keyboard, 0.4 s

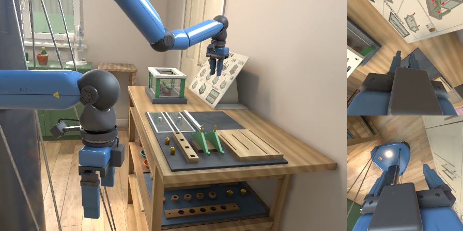R -125 348 466, 0 100 0, -5 0 -100, 94. L 220 212 1278, 6 99 8, 78 1 -63, 24. Base. Camera 393, 3 33 94, 100 -8 0

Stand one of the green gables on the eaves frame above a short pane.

L> d37 f5 s50 i1 e16 l1
